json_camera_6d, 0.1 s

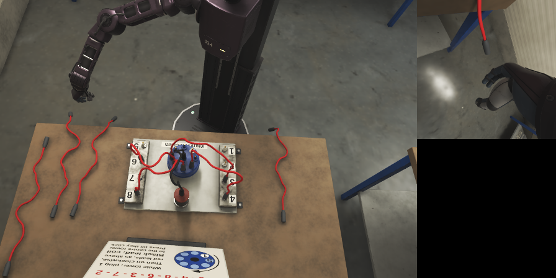R -563 -193 1458, 26 7 96, -93 30 23, 33, tips 12 17 104, 20 62 105, 5 63 106, -8 33 55, -18 33 50. Base. Camera 2069, 8 -44 -90
{"arm": {"position": [-0.563, -0.193, 1.458], "rotation": [0.269, 0.953, -0.141, -0.927, 0.296, 0.231], "gripper": 0.033, "thumb": [0.012, 0.017, 0.104], "index": [0.020, 0.062, 0.105], "middle": [0.005, 0.063, 0.106], "ring": [-0.008, 0.033, 0.055], "little": [-0.018, 0.033, 0.050]}, "base": [0.000, 0.000, 0.000]}

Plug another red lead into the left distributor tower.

{"arm": {"position": [-0.558, -0.188, 1.457], "rotation": [0.299, 0.944, -0.143, -0.915, 0.325, 0.238], "gripper": 0.033, "thumb": [0.012, 0.017, 0.104], "index": [0.020, 0.062, 0.105], "middle": [0.005, 0.063, 0.106], "ring": [-0.008, 0.034, 0.055], "little": [-0.017, 0.033, 0.050]}, "base": [0.000, 0.000, 0.000]}
